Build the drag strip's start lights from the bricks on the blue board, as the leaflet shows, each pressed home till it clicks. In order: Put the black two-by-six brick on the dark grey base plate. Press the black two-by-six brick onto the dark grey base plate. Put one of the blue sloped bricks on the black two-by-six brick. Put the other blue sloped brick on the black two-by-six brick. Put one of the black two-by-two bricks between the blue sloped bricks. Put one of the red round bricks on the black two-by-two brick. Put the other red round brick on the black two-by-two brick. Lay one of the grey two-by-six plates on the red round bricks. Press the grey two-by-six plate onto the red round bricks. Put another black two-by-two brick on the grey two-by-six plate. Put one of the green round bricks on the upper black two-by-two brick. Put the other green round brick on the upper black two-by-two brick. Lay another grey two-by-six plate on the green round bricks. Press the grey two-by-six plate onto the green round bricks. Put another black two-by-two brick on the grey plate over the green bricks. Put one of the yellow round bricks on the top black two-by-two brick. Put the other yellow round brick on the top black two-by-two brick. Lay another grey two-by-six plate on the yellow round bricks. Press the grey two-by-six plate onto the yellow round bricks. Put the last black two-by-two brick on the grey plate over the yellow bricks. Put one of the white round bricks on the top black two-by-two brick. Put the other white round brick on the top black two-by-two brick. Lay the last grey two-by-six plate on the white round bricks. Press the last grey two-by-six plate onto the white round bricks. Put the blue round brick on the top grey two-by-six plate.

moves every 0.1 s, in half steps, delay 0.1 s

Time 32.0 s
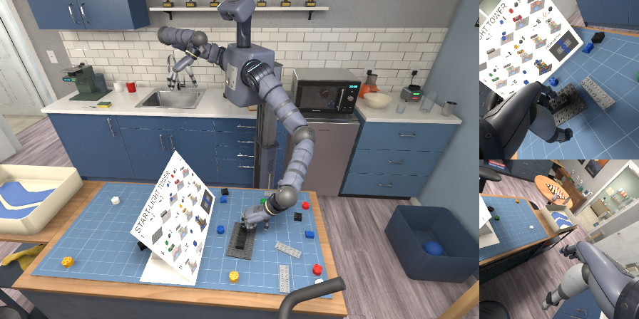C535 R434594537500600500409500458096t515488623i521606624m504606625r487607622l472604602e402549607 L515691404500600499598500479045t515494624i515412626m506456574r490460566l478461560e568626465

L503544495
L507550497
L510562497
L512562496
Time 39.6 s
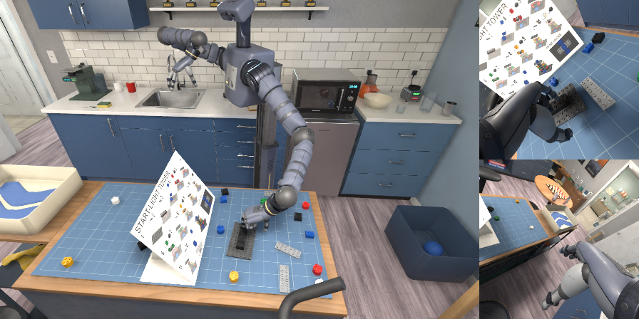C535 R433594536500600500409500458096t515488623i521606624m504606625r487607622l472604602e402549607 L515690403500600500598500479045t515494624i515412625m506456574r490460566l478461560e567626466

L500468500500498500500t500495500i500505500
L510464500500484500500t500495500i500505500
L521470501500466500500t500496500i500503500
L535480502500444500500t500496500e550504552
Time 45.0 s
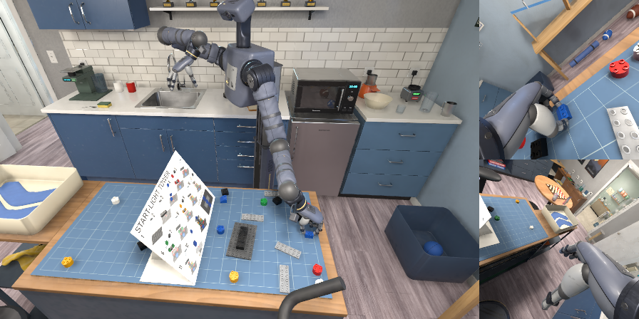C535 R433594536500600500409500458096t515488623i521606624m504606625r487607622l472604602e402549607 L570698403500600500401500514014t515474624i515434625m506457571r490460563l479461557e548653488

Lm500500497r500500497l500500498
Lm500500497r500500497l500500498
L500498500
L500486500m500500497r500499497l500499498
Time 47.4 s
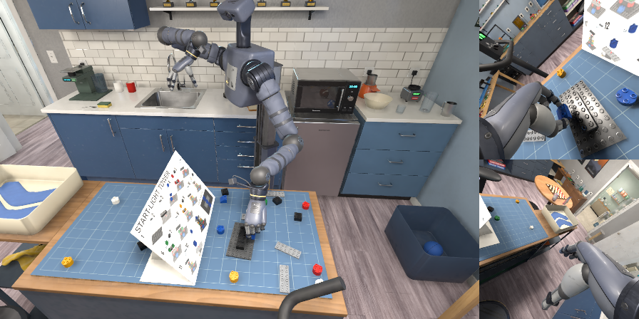C535 R433594536500600500409500458096t515488623i521606624m504606625r487607622l472604602e402549607 L511689396501600500520500598014t515474624i516434625m506455563r490457556l478458551e562646486

hold
hold
hold
hold
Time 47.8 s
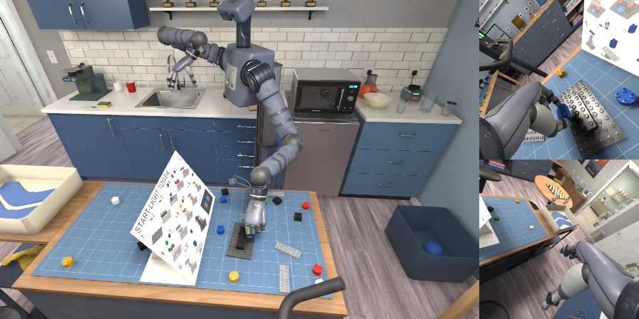C535 R433594536500600500409500458096t515488623i521606624m504606625r487607622l472604602e402549607 L511689396500600500520500598014t515474624i516434625m506455563r490457556l478458551e562646486

L500508500499498498500
L498518501500496497500
L498528501
L497530500
L497522500
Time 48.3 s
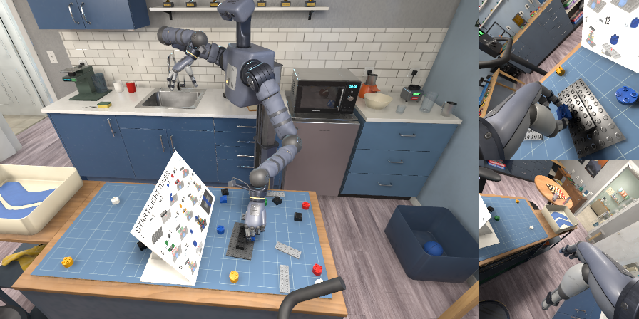C535 R433594536500600500409500458096t515488623i521606624m504606625r487607622l472604602e402549607 L511692396501600500518499598014t515474624i516434625m506455563r490457556l478458551e561647486

L496510501
L497506503
L498506501
L498504501
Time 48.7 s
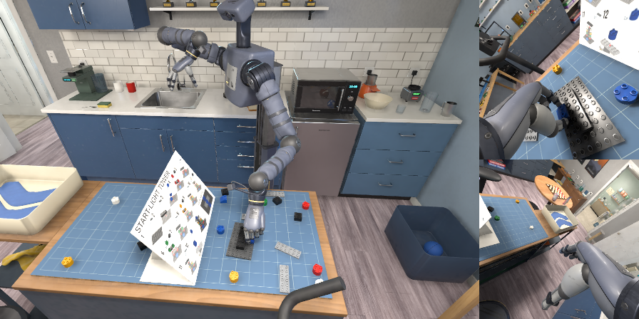C535 R433594536500600500409500458096t515488623i521606624m504606625r487607622l472604602e402549607 L510696396501600500518499598014t515474624i516434625m506455563r490457556l478458551e559647487

hold
hold
L500502500t506462483
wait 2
L500510500
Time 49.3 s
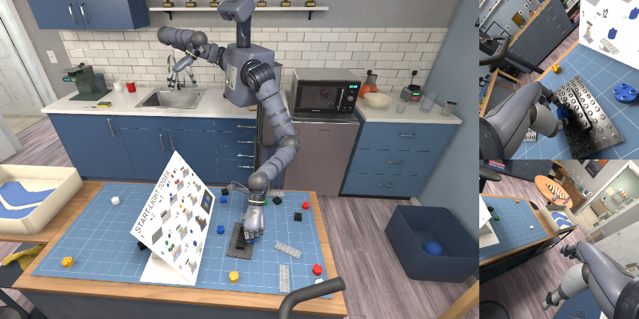C535 R433594536500600500409500458096t515488623i521606624m504606625r487607622l472604602e402549607 L510696396501600500518500598014t515474624i516434625m506455563r490457556l478458551e559648487

L499516498
L500524497
L500530497
L500526497
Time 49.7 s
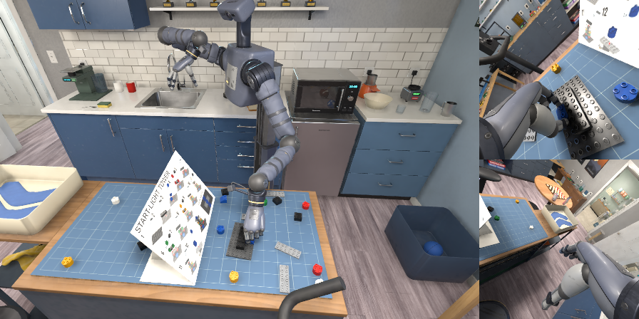C535 R433594537500600499409500458096t515488623i521606624m504606625r487607622l472604602e402549607 L510697396501600500518500598015t515474624i516435625m506455563r490457556l478458551e559648487

L500524497t505461484
L500516497
L500506500t503470489i504529488
L500506500t501489497i501510497
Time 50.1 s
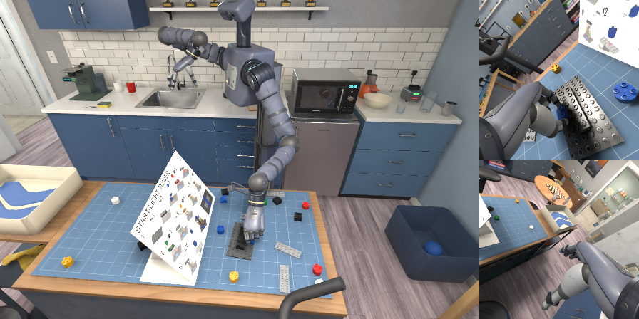C535 R433594537500600500409500458096t515488623i521606624m504606625r487607622l472604602e402549607 L510697396501600500518500598015t515474624i516435625m506455563r490457556l478458551e559648487

L498506501t500501500i499500500
Lt498502500i497498500
Lt499503500i499497500
Lt500504500i500497500
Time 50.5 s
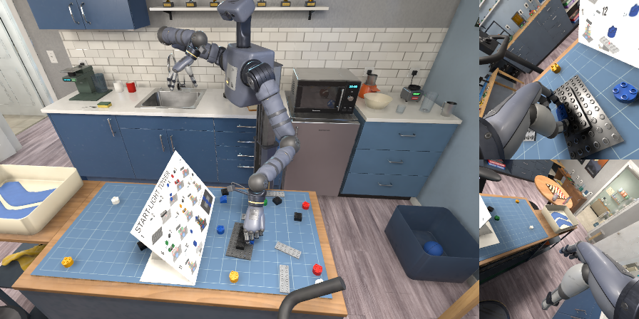C535 R433594537500600500409500458096t515488623i521606624m504606625r487607622l472604602e402549607 L510697396501600500518500598018t515477624i516432626m506455563r490457556l478458551e559648487

Lt500507500i499492500m500501505r500500503l500502504
Lt500505500i499490500m500502507r500501504l500501503
Lt500502500i499490500m500502507r500502507l501502506
Li499495500m500500506
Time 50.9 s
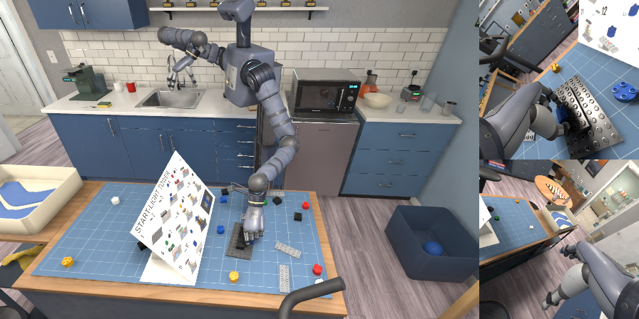C535 R433594537500600500409500458096t515488623i521606624m504606625r487607622l472604602e402549607 L510698396501600500518499598027t515482624i515424625m506456568r490458559l478460554e559648487

Li500501500m500500505r500499503l500500503
Li500503500r500500502l500500502
Li500503500r500500502
Lr500501502
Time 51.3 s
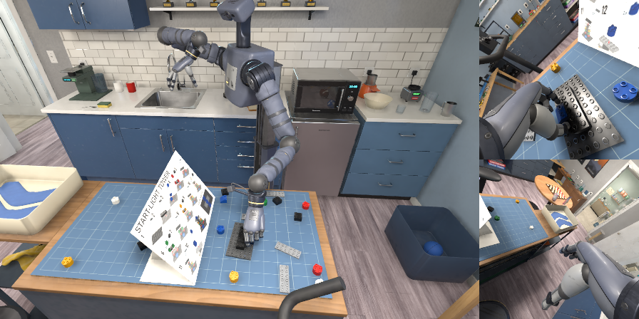C535 R433594536500600500409500458096t515488623i521606624m504606625r487607622l472604602e402549607 L510698396501600500518499598027t515482624i515423625m506457574r490459564l478460558e559648487

Li500501500l501500501
L500496500t500502500i500498500
L500482500
L500466500
L496456508500498500500
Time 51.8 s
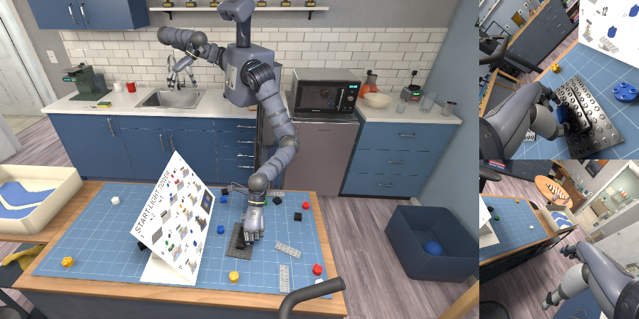C535 R433594536500600500409500458096t515488623i521606624m504606625r487607622l472604602e402549607 L510696396501600500518499598028t515483624i515423625m506457574r490460566l479461559e559648487

L491454520
L481466541500494500500
L469480561500492500500
L458492582500488500500
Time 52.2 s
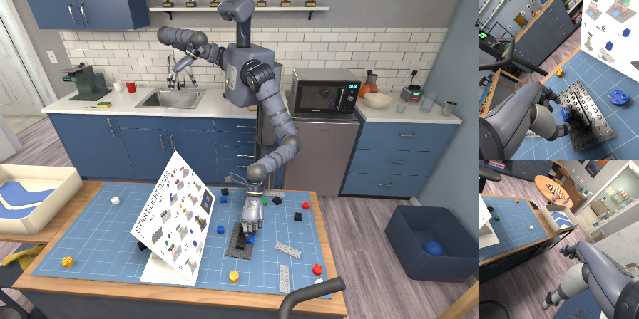C535 R433594536500600500409500458096t515488623i521606624m504606625r487607622l472604602e402549607 L508687401501600500516500599029t515484624i515422625m506457574r490460566l479461559e560648488

L451500596500486500500e483528555
L448504601501486502500
L450506600501488502500
L448506598500488500500
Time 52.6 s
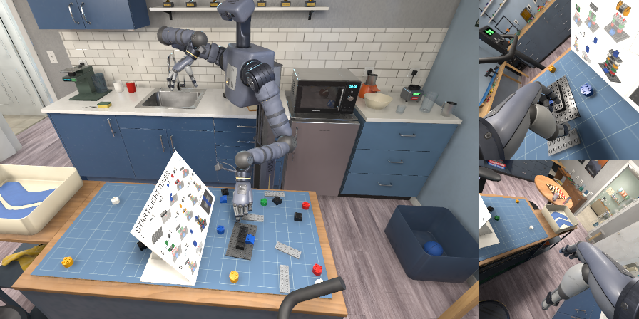C535 R433594536500600500409500458096t515488623i521606624m504606625r487607622l472604602e402549607 L498687420501600500506500600029t515484624i515422625m506457574r490460566l479461559e557654500

L448504598500488500500e481516546
L450504597500486500500e493506526
L455506590500488500500e499502511
L464504573501490502500e493502508
